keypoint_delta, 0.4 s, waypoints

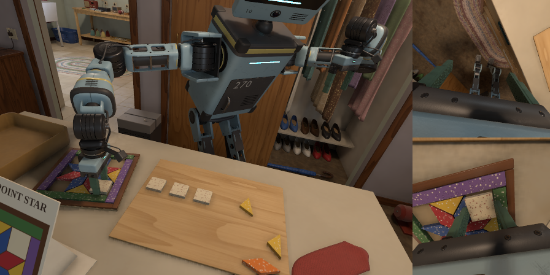R -275 543 540, 0 100 0, -1 0 -100, 52. L 526 250 848, 0 100 0, -85 0 -52, 110. Base. Camera 1362, 6 53 85, 99 -11 0

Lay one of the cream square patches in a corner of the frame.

R500506500500500495500500504 L500500500 B500500500
